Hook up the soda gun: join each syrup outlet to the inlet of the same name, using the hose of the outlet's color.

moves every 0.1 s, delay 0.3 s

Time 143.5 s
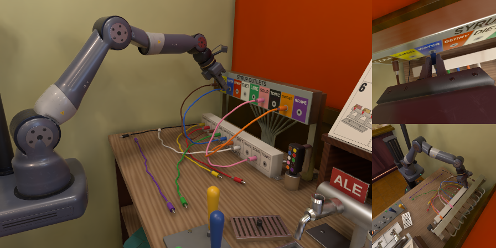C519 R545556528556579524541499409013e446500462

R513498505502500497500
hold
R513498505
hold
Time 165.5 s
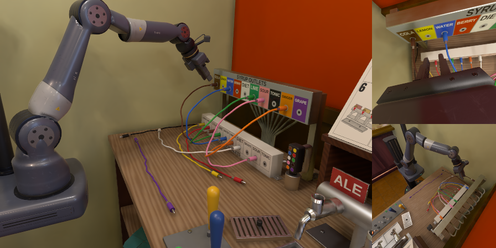C519 R519546531550579537560500420025e428485453

R440520515500477500500
R447530515499478500500
R455539515500478500500
R464549516500477501500
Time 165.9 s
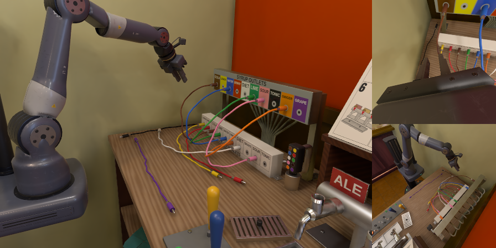C519 R492552537535579551583499444025e418480447

R474555515500477501500
R480558513500478500500
R484557510500479500500
R489550507500483500500
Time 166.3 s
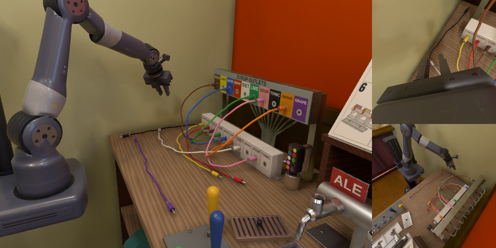C519 R476572544516579559597500475025e420483453

R493543504500487500500
R496530501500493500500
R499519499
R500509498
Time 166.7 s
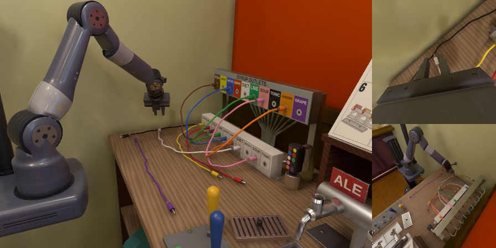C519 R470595548500580561600500500025e430491464

R500502499
hold
hold
R499503499501499500494
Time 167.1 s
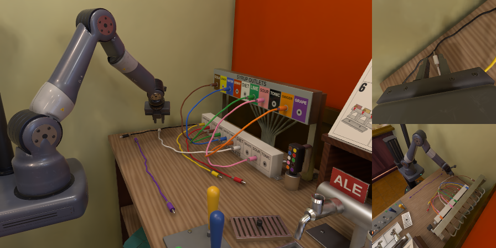C519 R470600548499580561600500502025e432494466

R499508499
R500514498502499500500
R500518498504498500500
R500517499
R499514499
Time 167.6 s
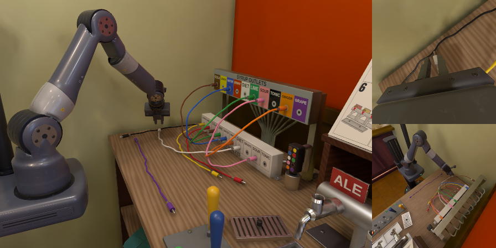C519 R470602548498579561600500503019e433495467

R499510499
R499506499
R500502499
hold
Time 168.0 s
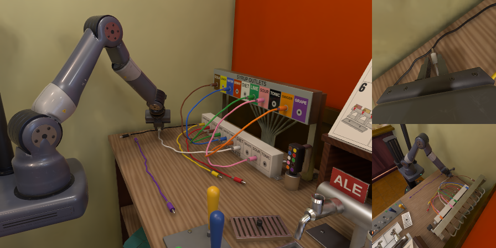C519 R470610548497577564600500505019e437499470

hold
R499499499500499500481
hold
R500499499
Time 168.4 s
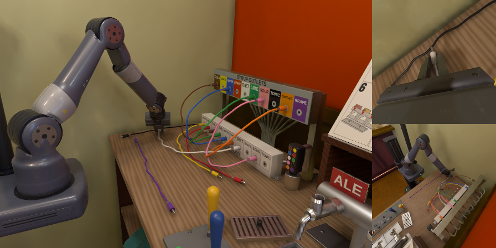C519 R470612548497577564600500505019e437500471

hold
hold
hold
R499489498
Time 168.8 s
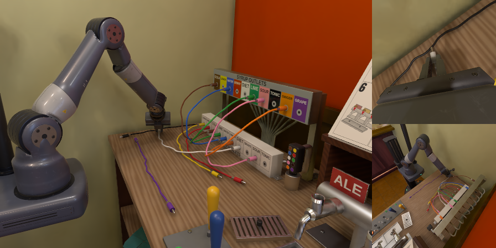C519 R470612548497577564600500506013e438500471

R496479496500501500500
R484474486500504500500
R475471475500507500500
R481465466500512500500
R495460463500515500500
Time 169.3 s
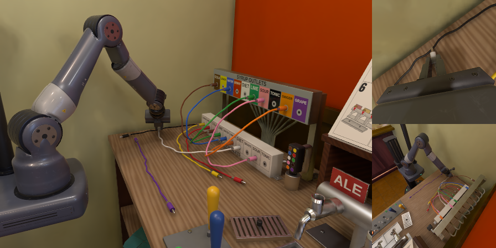C519 R468606547497577564600500504013e433494467

R511456466500516500500
R523453470500517500500
R530454473499517500500
R534456473499517500500
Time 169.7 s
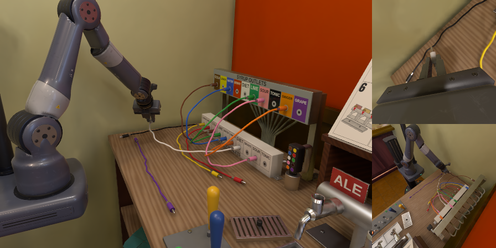C519 R463591533510577563599499486013e419481450

R538460473500517500500
R541463472500517500500
R543466471499517500500
R545469469499517500500
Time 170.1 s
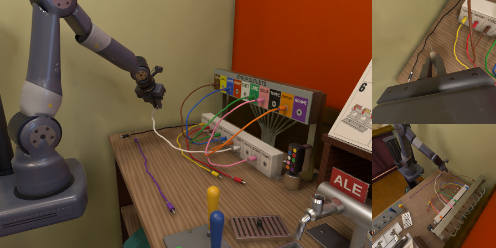C519 R476571521525577558592499461013e412477438

R546473470500517500500
R547476470500517500500
R550478471500517500500
R552481473500517500500
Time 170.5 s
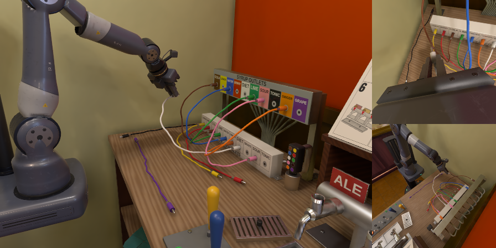C519 R495557509538578550580500439013e411476433

R554487477499517500500
R555494483499517500500
R555506495500516500500
R552517507500514500500
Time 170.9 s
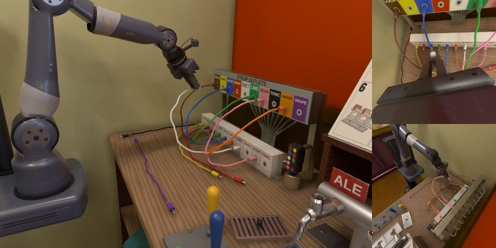C519 R517548497550578539561500421013e419478435

R543521514500509500500
R534517514500504499500
R523509511
R515504508
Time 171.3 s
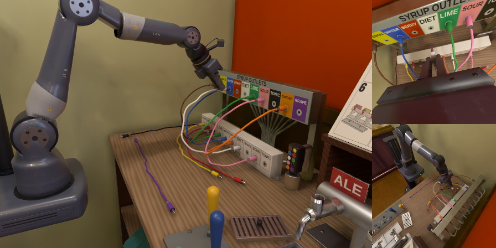C519 R541552496556579526542500409013e437487444

R507500504
hold
hold
hold
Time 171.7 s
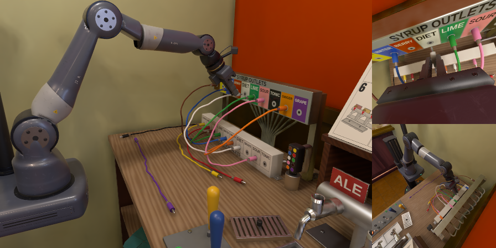C519 R551556501557578525541499409013e444492448

hold
hold
R499499500
hold
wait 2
